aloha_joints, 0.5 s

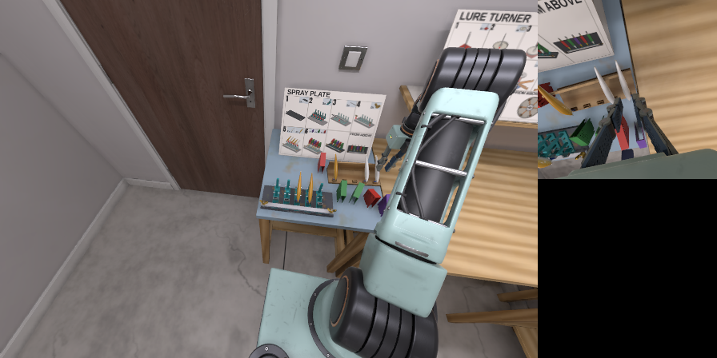R joints 13 53 -12 77 12 52 -34, 589 -209 110, -1 1 -100, 11 -99 -1, 23. Torso joints 434. Base. Camera -8 148 740, 57 11 -81, 19 -98 0
[0.232, 0.920, -0.208, 1.338, 0.212, 0.914, -0.601, 0.17, 0.434, 0.000, 0.000, 0.000]

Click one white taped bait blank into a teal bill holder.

[0.231, 0.931, -0.206, 1.345, 0.214, 0.889, -0.601, 0.17, 0.434, 0.000, 0.000, 0.000]
